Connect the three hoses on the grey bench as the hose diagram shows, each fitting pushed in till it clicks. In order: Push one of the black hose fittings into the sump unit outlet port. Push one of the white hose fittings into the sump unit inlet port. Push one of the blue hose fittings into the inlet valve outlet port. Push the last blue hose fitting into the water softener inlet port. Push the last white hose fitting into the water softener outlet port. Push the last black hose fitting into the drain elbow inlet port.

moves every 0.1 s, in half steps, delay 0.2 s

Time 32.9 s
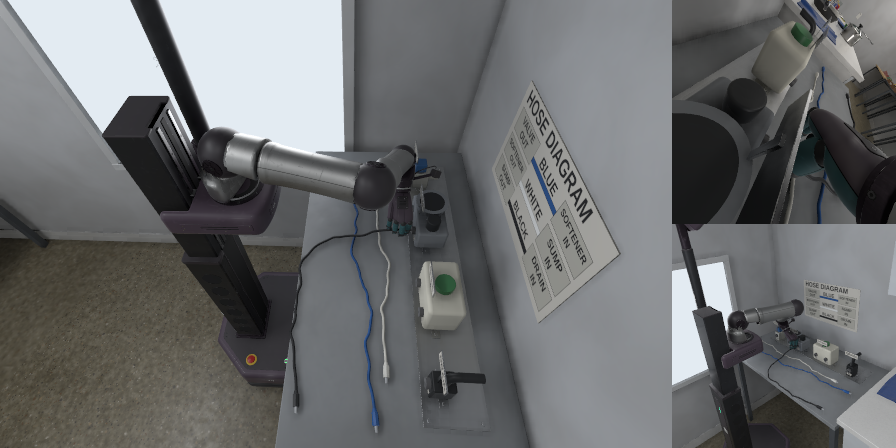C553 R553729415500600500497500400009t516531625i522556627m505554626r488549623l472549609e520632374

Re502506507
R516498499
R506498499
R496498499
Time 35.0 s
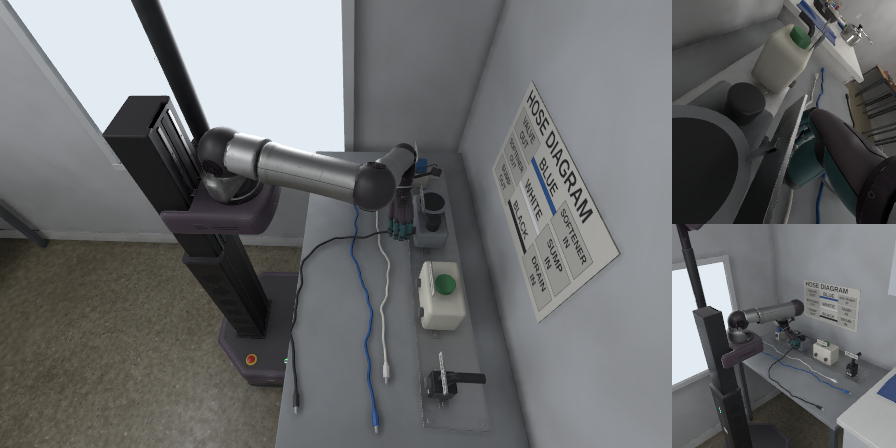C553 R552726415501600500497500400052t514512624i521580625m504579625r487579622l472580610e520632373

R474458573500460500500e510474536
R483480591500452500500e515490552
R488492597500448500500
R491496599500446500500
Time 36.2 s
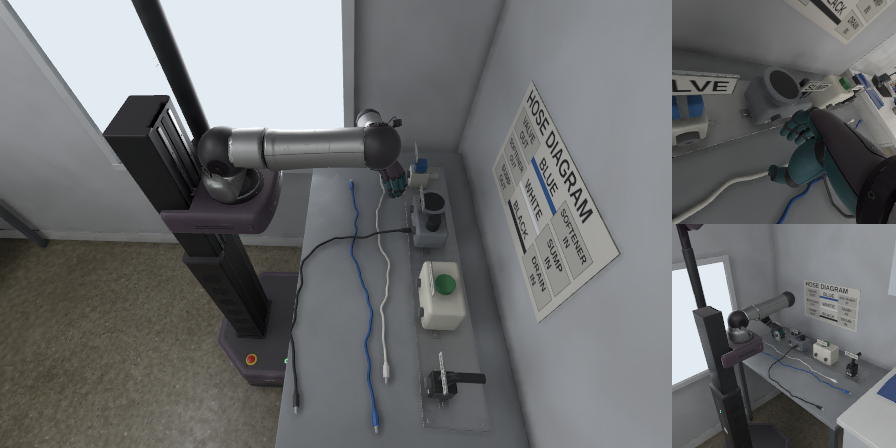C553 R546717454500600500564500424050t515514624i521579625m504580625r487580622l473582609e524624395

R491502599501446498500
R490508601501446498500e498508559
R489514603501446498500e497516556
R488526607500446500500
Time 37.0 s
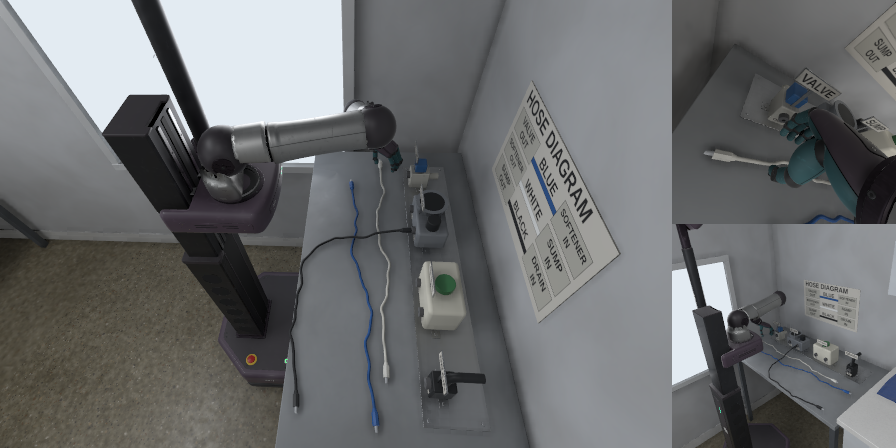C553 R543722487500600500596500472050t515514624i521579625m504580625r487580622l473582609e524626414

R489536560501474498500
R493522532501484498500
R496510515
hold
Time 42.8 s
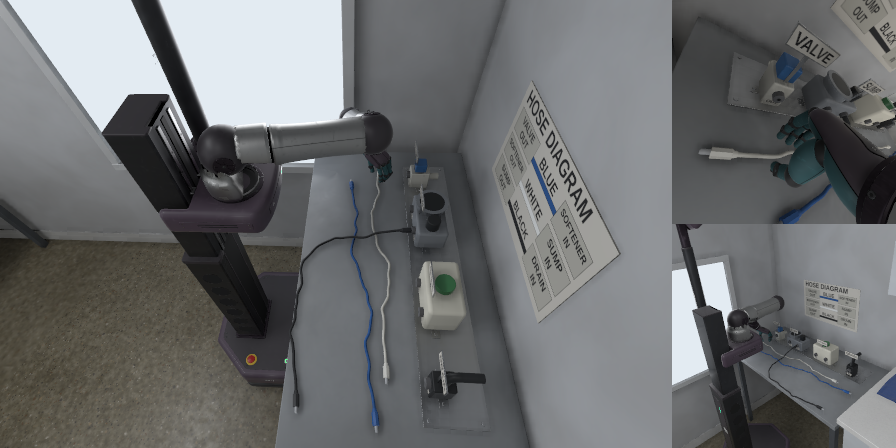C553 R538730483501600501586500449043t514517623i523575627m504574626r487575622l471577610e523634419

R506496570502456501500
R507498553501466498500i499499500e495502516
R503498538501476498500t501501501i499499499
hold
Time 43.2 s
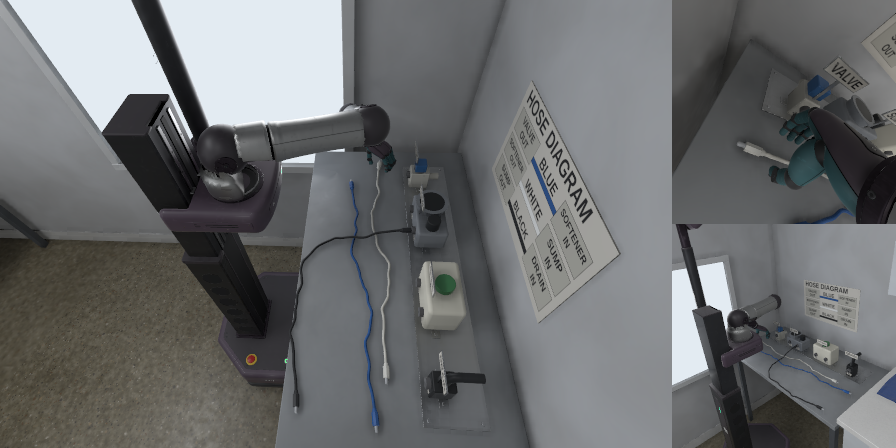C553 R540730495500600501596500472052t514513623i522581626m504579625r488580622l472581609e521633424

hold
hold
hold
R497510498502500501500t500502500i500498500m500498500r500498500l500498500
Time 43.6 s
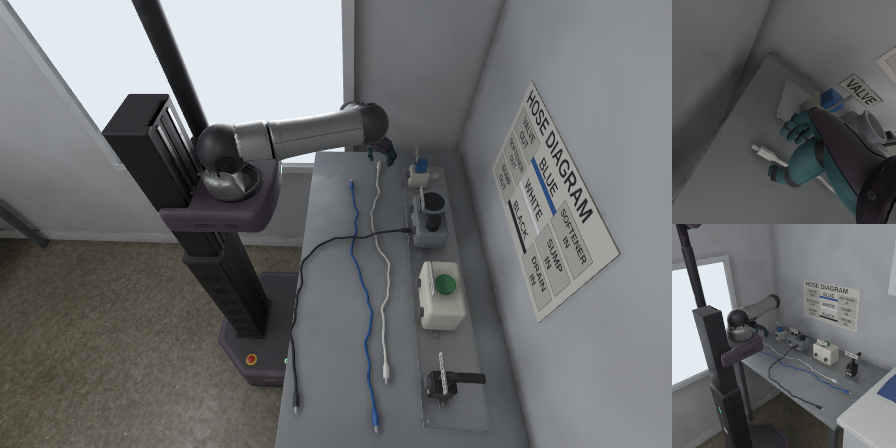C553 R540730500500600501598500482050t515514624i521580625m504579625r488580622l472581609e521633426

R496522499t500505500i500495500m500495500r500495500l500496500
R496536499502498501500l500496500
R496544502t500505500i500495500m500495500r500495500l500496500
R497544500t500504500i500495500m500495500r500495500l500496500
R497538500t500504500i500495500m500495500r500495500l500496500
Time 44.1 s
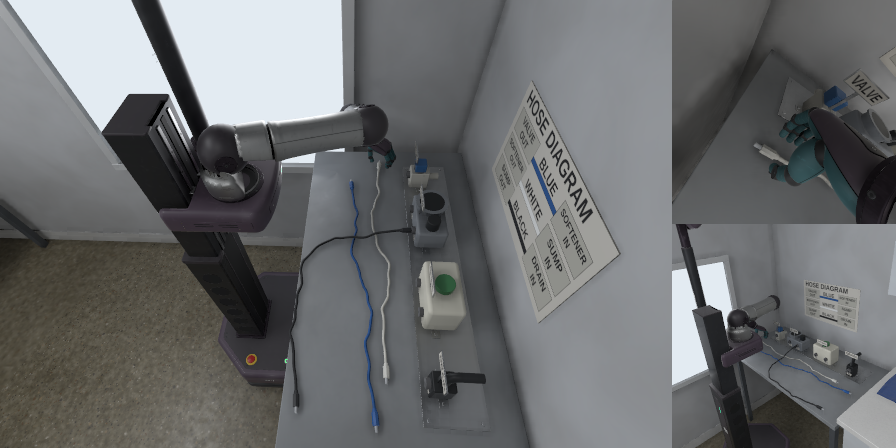C553 R540733500500600502598501482043t515518624i521576625m504575625r488576622l472578609e521635426

R498524499t500504500i500495500m500495500r500495500l500495500
R498512499t500504500i500495500m500495500r500495500l500495500
Rt500504500i500495500m500495500r500495500l500495500
Rt500504500i500495500m500495500r500495500l500495500
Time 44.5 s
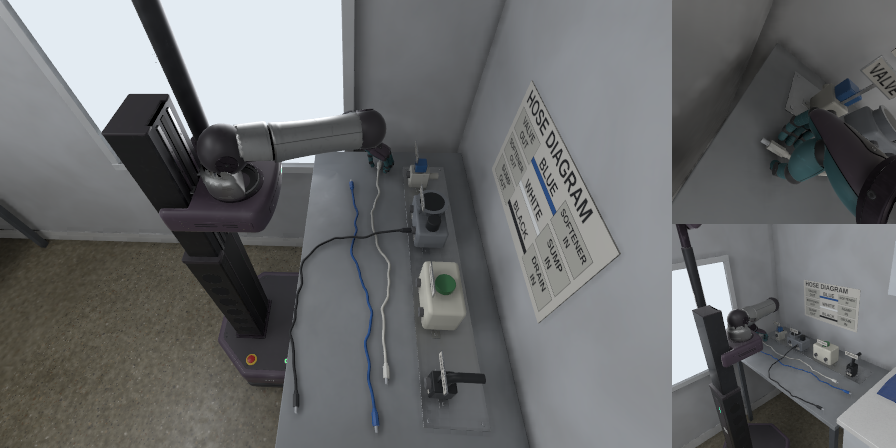C553 R540739501500600502599501483032t515522624i521570625m504569625r488570622l472573609e520639428

Rt500505500i500495500m500495500r500495500l500495500
Rt500506500i500495500m500495500r500495500l500494500
Rt500506500i500495500m500495500r500495500l500494500
Rt500507500i500495500m500495500r500495500l500494500
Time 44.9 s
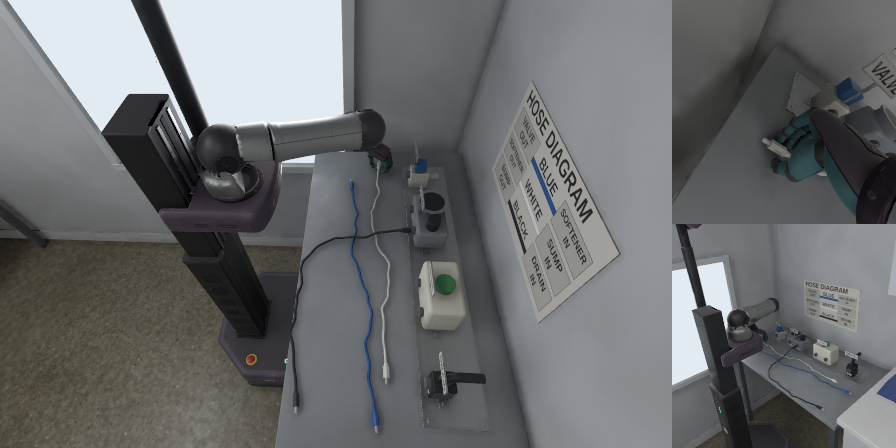C553 R540739501500600502599501483023t515525625i521564625m504563625r488564622l472567609e520639428

Rt500507499i500495500m500495500r500495500l500494500
Rt500508499i500495500m500495500r500495500l501494500
Rt500505499i500499500m500499500r500494500l501495500
Rt501518495i500493497m500497498
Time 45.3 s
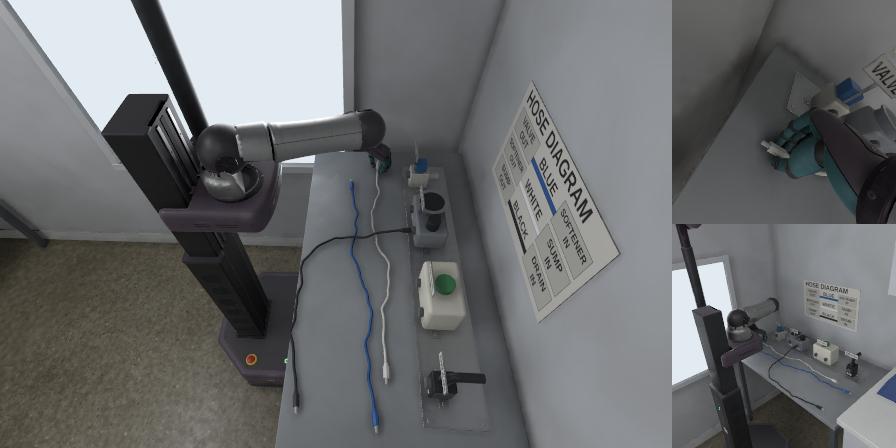C553 R540739501499600502599501483014t515529625i521558626m504558626r488558622l472559609e520639428

Rt503531488i499486494m501494496
Rt505541481i499480491m501489495r500497500l500498500
hold
Rr501494497
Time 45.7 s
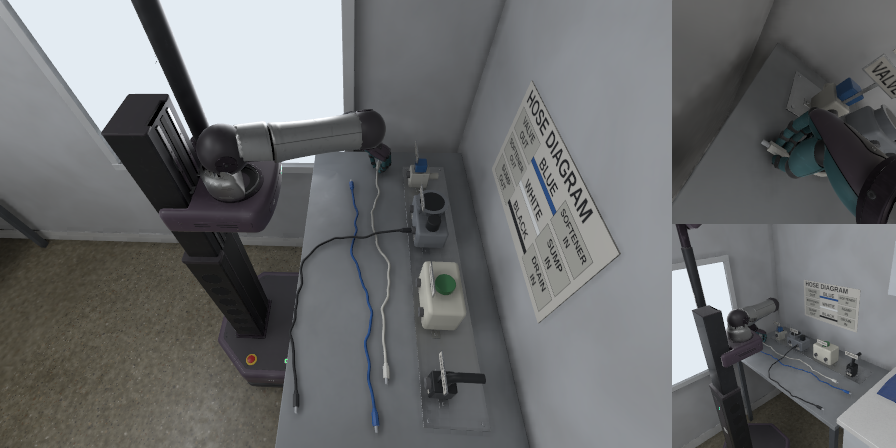C553 R540739501500600502599501483011t515531625i521557626m504557625r488553622l473554609e520639428

Rm500489495r501492496l500499500
Rt504540481m500489495r501493497l500499500
hold
hold
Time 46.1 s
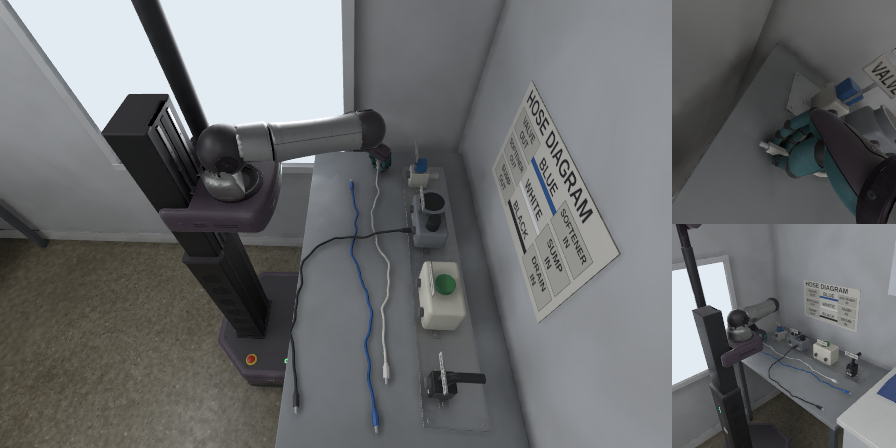C553 R540739501500600502599501483009t516531625i528555625m504556625r488553622l473553610e520639428

R497490498
R496476492500502500500
R495460481500512500500
R493448464500524500500
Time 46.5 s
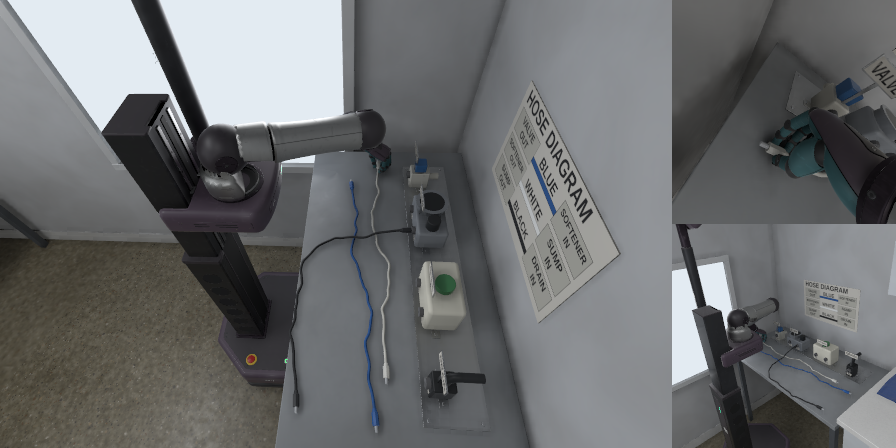C553 R540739501500600502599501483009t515531625i528555625m503555625r488553623l473552610e520639428

R490454447500536500500t505541481m501488495l500499500e509484472
R488468437500544500500
R488480430500548500500
R488488427498550499500
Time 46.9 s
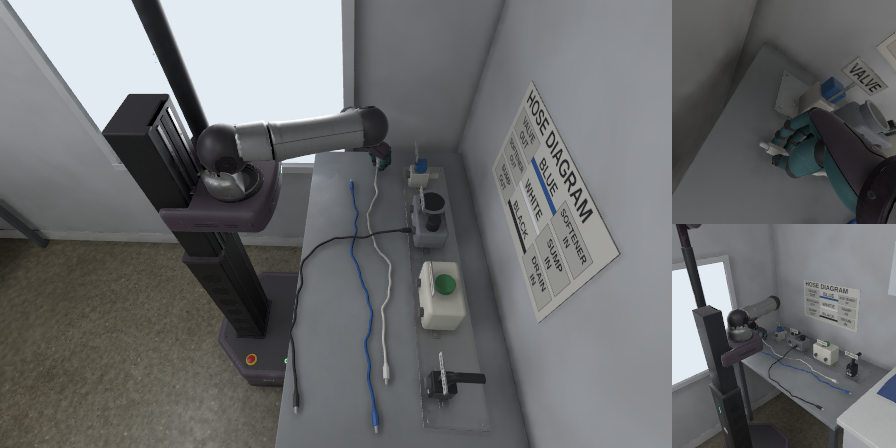C553 R539733497500600502596501474009t515531625i528554625m503555626r488553623l473552610e521635425

R486490426497550500500
R488490427497550500500
R488490427499550502500
R486492426500550500500
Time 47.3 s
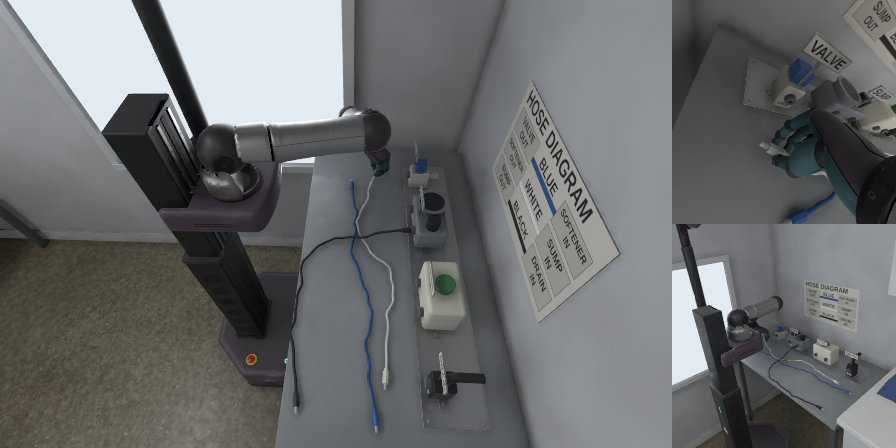C553 R538731486501600502586500449009t515531625i528554625m503555626r488553623l473551610e522635421

R486492426500550500500
R486492426500550500500e506512456
R488490427499550502500e505516458
R488490427499550502500e504516452
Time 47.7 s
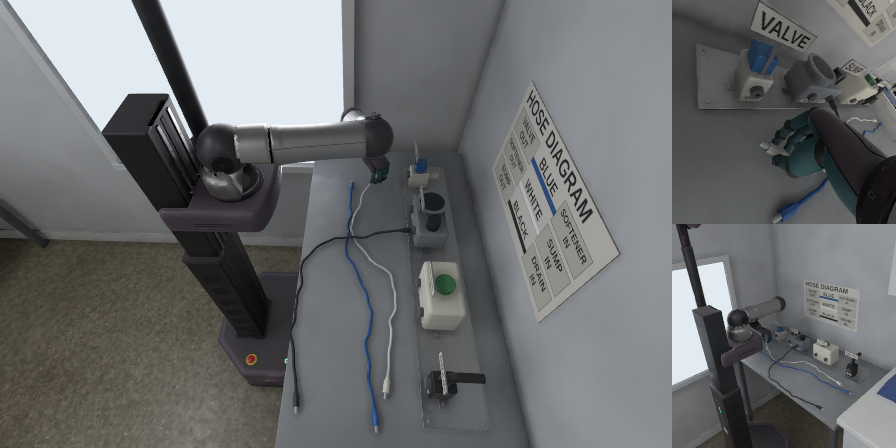C553 R536729475501600502570501428009t515531625i528554625m503555626r488552622l473551610e523636415

R488490427497550500500e503512454
R486490426498550499500e503498457
R488492427500550500500e503484464
R489492426500550500500e502480461
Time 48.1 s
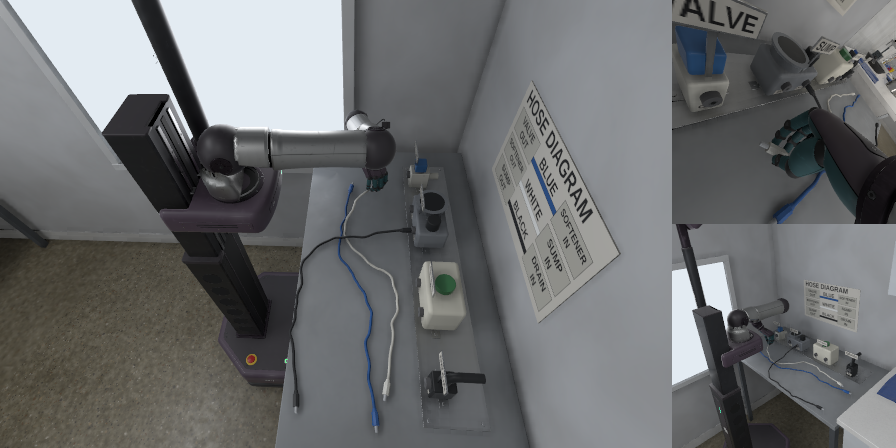C553 R535728463501600501548501412009t515531625i528554625m503555626r488552622l473551610e524638407

R493494424499550502500
R497498422499550502500e500486454
R507504422499548502500e500482452
R515508428500544500500e499482459
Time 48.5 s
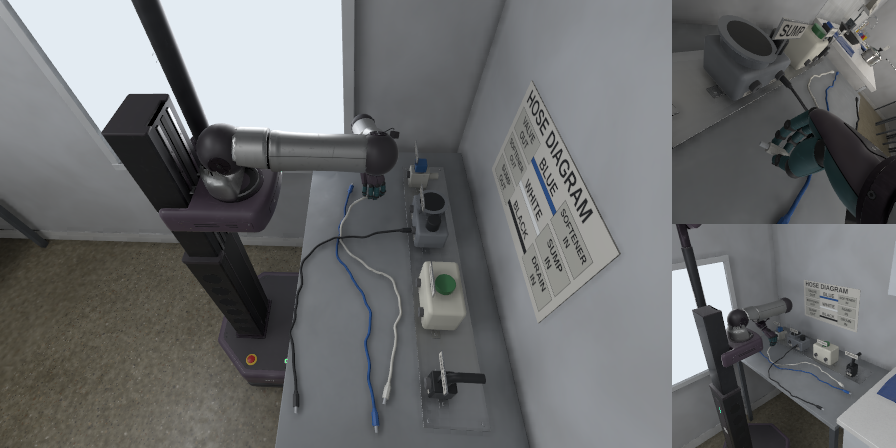C553 R533727452501600501522500403009t515531625i528554625m503555626r488552622l473551610e524635401

R518510441500534500500e497496462
R516508457500524500500e498500473
R508506473
R504506485
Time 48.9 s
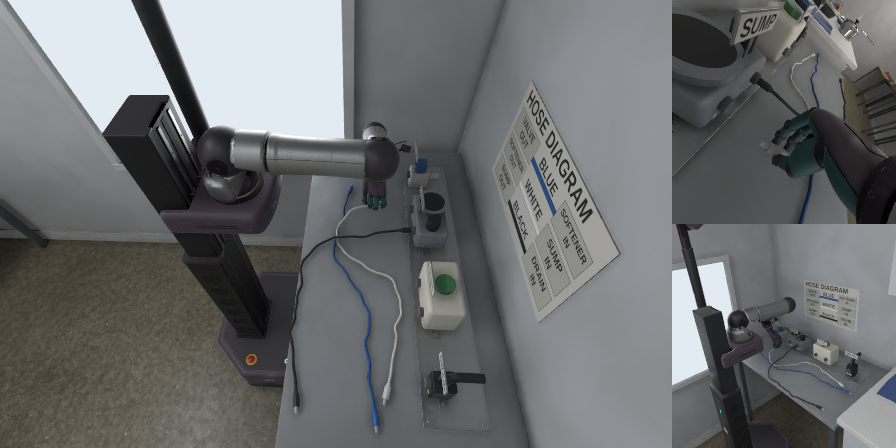C553 R535728441501600500498500400009t515531625i528554625m503555626r488552622l473551610e524633393

R499498494500502500500
R500498497
hold
hold
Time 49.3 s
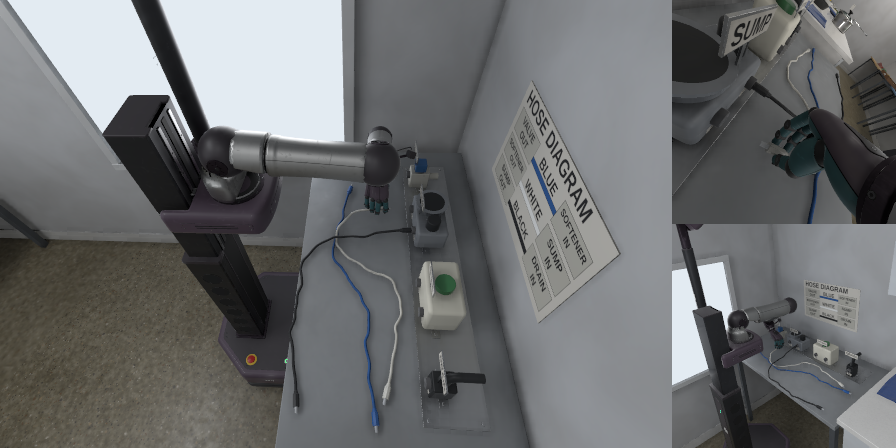C553 R536729438501600500493500400009t515531625i528554625m503555626r488552622l473551610e524633391

hold
R515498497500504503500
R535496497501510506500
R560496498501516508500
R572496498501518508500
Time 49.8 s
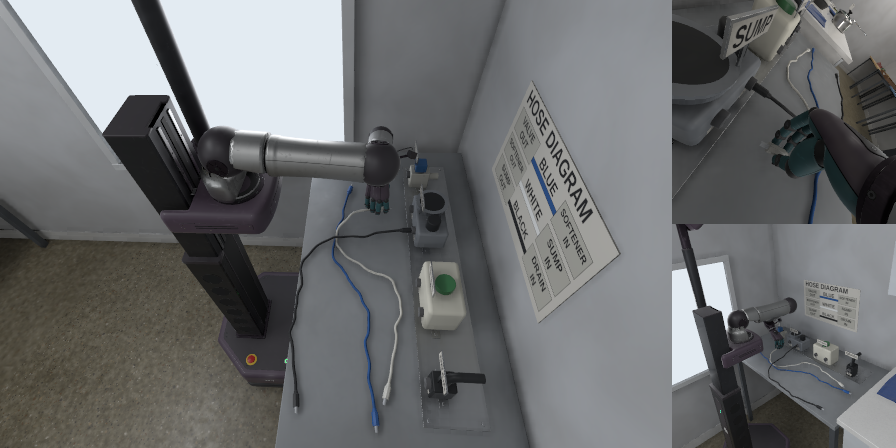C553 R537729438500600500492500400009t515531625i528554625m503555626r488552622l473551610e524633391

R565496497501514508500
R554496496
R539498495
R535498494
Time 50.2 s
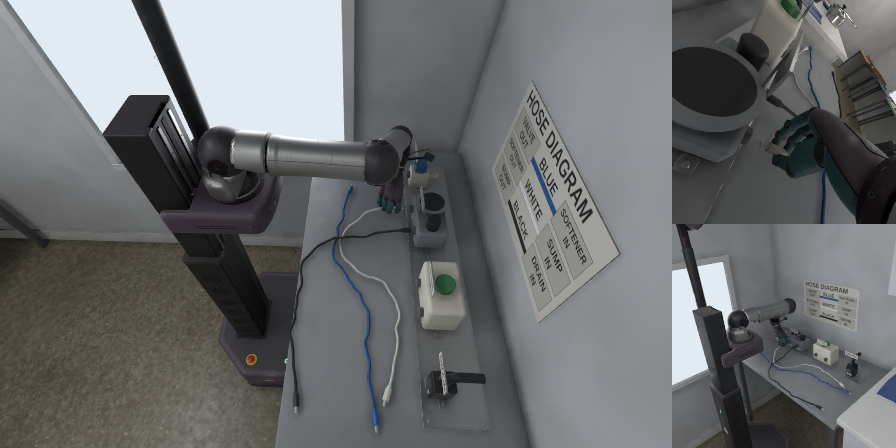C553 R548729438495600500483500401009t515531625i528554625m503555626r488552622l473551610e524635394

R535498494
R536498495
R540498498500500497500
R540498498
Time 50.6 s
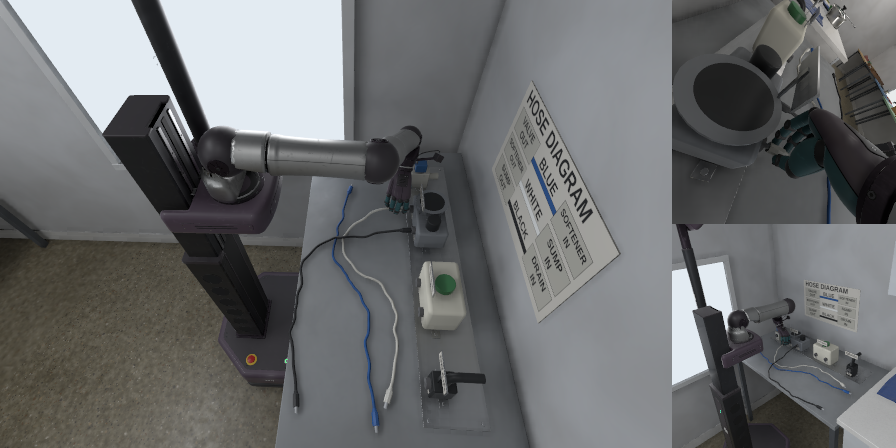C553 R553729437494600501482500402009t515531625i528554625m503555626r488553623l473551610e524635395

R536496500t506542481i492482493r501493497l500499500
R526496500
R513496500
R501498498t507542480i489480491m502485493l500499500
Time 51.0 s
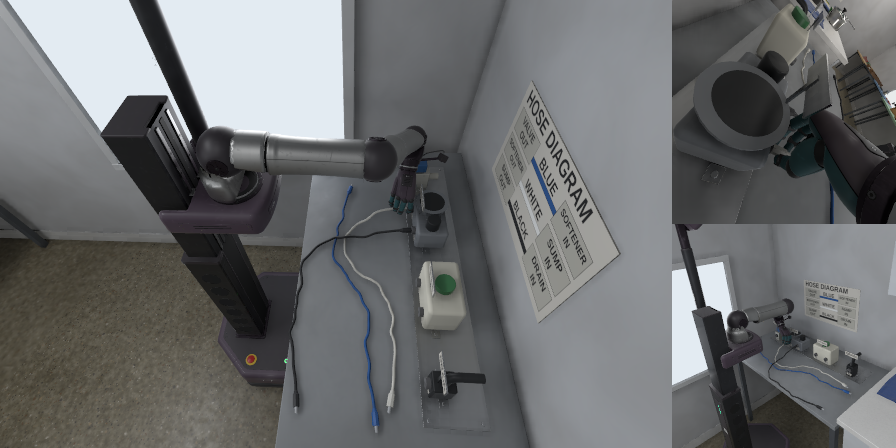C553 R556729437494600500482499402009t512532625i530555626m503557627r487554623l472550610e524636398

R491498498
R484498498
R482498497i496476489
hold
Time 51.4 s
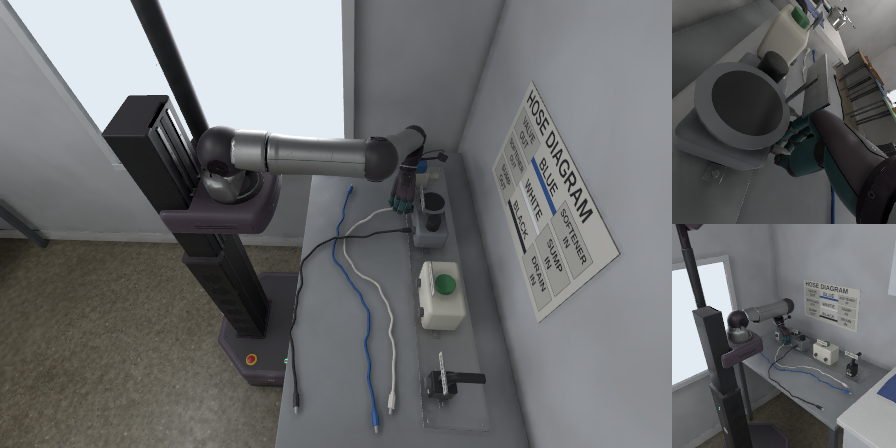C553 R556729438495600500482499402009t512533625i523557626m502557627r487554623l472549610e524636397

hold
hold
hold
Rt505542481i499477490
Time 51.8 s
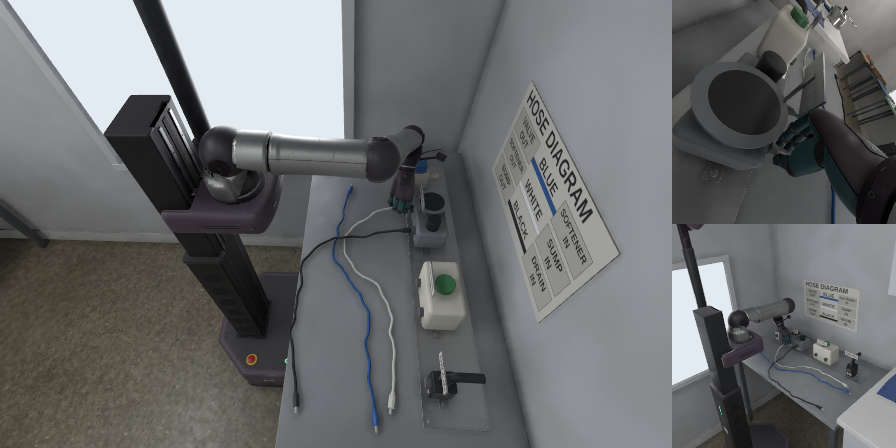C553 R555729438496600500483500402009t514532625i520556626m503555627r487553623l472549610e525635396

R492500497t503529489i500487495m501496497r500501499l498507501
Rt501504497i500508499m500512499r500518501l497518502
R492498497t500486499i500521499m501525501r500522500l500530500
R490490497t500480499m500520500r501524499
R487474497t500480500i500517500m501514499r501514498
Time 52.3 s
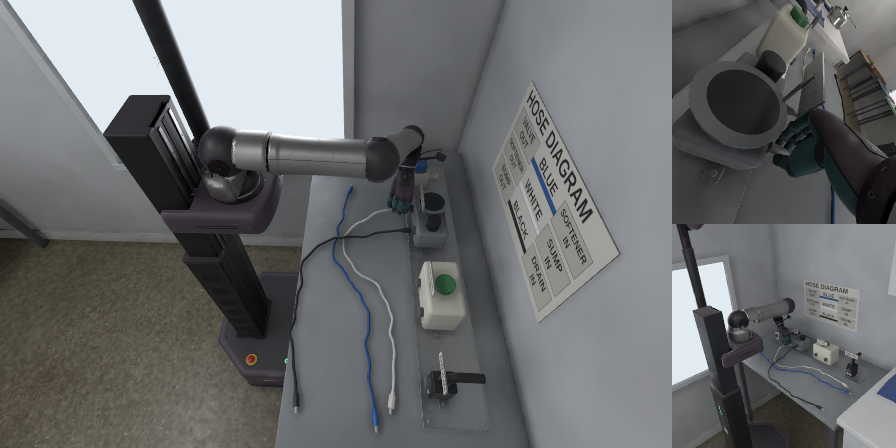C553 R555729438496600500483500402014t515532625i521560626m503561626r487562623l470561611e524635396

R475454503500494500500t500491500i500507500m501504498l501506499e499476482
R460438509500488500500t500499500
R450440519500474500500
R446454527501464498500r500499500
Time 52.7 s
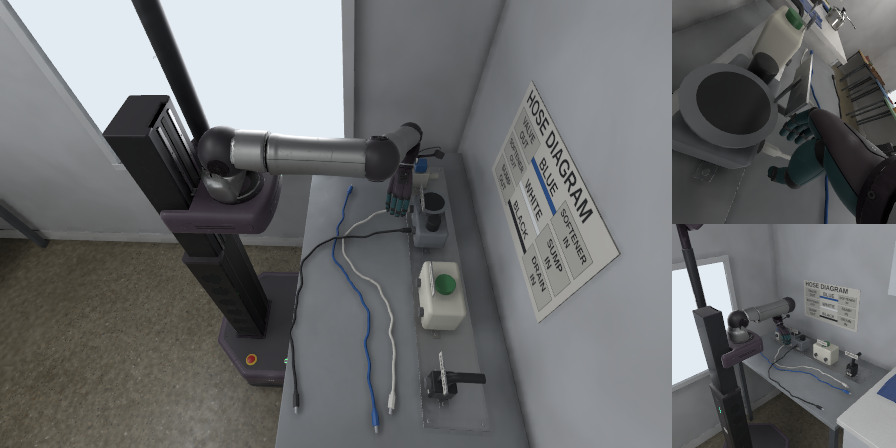C553 R553725438496600500484499401052t515512624i521579626m504579625r488580622l472581610e524633395

R446472531501454498500
R449486534501452498500
R450494535500450500500
R453498535500450500500
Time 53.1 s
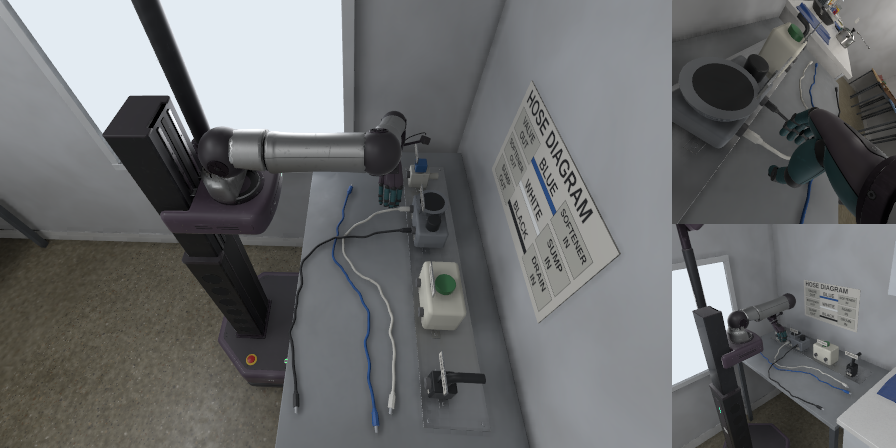C553 R545718442496600500503500400051t515514624i521580626m504580625r488580621l472582610e524627394

R453498535500450497500
R453498535501450498500
R453500535501450498500e500490523
R453502535501450498500e500492523
